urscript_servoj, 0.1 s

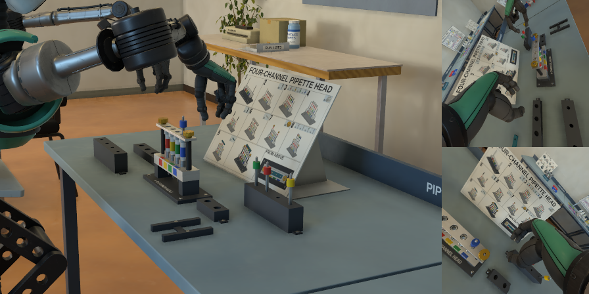R joints 128 51 -110 117 78 -63 58, 512 -119 208, 0 1 -100, 98 22 0, 30, tips 15 24 124, 24 69 125, 7 70 126, -9 40 65, -22 39 60. L joints 125 69 -107 106 118 -62 -28, 489 219 220, 0 0 -100, -49 87 0, 37, tips 15 -21 124, 24 -73 125, 6 -73 125, -10 -40 66, -21 -39 60. Torso joints 230. Base. Camera -206 -1621 548, 43 87 -24, 90 -44 0
servoj([2.2300, 0.8970, -1.9152, 2.0375, 1.3551, -1.0966, 1.0075]) # right
rq_move(175) # right
set_thumb([0.015, 0.024, 0.124]) # right
set_index([0.024, 0.069, 0.125]) # right
set_middle([0.007, 0.070, 0.126]) # right
set_ring([-0.009, 0.040, 0.065]) # right
set_little([-0.022, 0.039, 0.060]) # right
servoj([2.1781, 1.2126, -1.8615, 1.8496, 2.0563, -1.0888, -0.4951]) # left
rq_move(157) # left
set_thumb([0.015, -0.021, 0.124]) # left
set_index([0.024, -0.073, 0.125]) # left
set_middle([0.006, -0.073, 0.125]) # left
set_ring([-0.010, -0.040, 0.066]) # left
set_little([-0.021, -0.039, 0.060]) # left
set_torso([0.230])
set_base([0.000, 0.000, 0.0000])

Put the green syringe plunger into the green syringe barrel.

servoj([2.2037, 0.9625, -1.9751, 1.9725, 1.3255, -1.0256, 0.9145]) # right
rq_move(173) # right
set_thumb([0.015, 0.024, 0.125]) # right
set_index([0.024, 0.069, 0.126]) # right
set_ring([-0.010, 0.041, 0.065]) # right
servoj([2.1755, 1.2125, -1.8632, 1.8490, 2.0558, -1.0869, -0.4969]) # left
set_thumb([0.016, -0.021, 0.125]) # left
set_middle([0.006, -0.072, 0.125]) # left
set_torso([0.231])
set_base([0.000, 0.000, -0.0004])
